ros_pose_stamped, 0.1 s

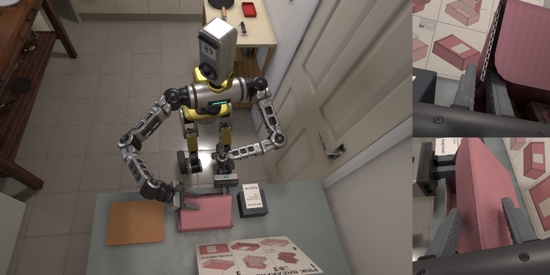R 547 -217 1027, 25 79 -56, 96 -15 22, 51. L 563 -69 963, 99 -15 2, -15 -99 1, 14. Base. Camera 802 -301 2018, -47 17 -86, 24 97 6
right_pose: {position: {x: 0.5470, y: -0.2172, z: 1.0267}, orientation: {x: -0.636, y: -0.611, z: -0.414, w: 0.226}}
right_gripper: {position: 0.0512}
left_pose: {position: {x: 0.5634, y: -0.0688, z: 0.9630}, orientation: {x: 0.698, y: -0.051, z: 0.712, w: 0.056}}
left_gripper: {position: 0.0140}
base: {forward: 0.0000, left: 0.0000, turn_left: 0.000}

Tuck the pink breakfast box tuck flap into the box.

right_pose: {position: {x: 0.5487, y: -0.2181, z: 1.0244}, orientation: {x: -0.637, y: -0.611, z: -0.413, w: 0.222}}
right_gripper: {position: 0.0510}
left_pose: {position: {x: 0.5637, y: -0.0686, z: 0.9620}, orientation: {x: 0.697, y: -0.050, z: 0.713, w: 0.056}}
